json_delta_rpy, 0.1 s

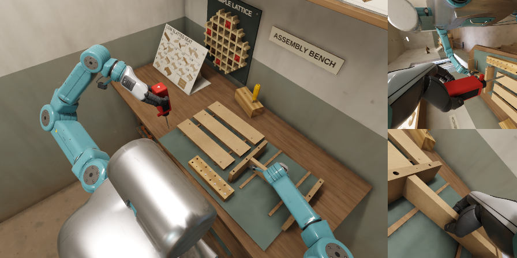R 599 -98 60, 0 0 -100, 100 -3 0, 12, tips 12 31 124, 20 58 125, 5 58 125. L 354 308 451, 76 -20 -62, 26 97 0, 36, tips 16 -21 124, 23 -72 126, 7 -71 125. Base. Camera 22 -173 959, 46 45 -77, 70 -72 0

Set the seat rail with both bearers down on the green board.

{"right": {"grip": 0.00, "thumb": {"thumb_x": -1.5, "thumb_y": -13.1, "thumb_z": 4.5}, "index": {"index_x": 0.1, "index_y": 8.0, "index_z": 3.0}, "middle": {"middle_x": 0.0, "middle_y": 6.0, "middle_z": 2.5}}, "left": {"grip": 0.21}}
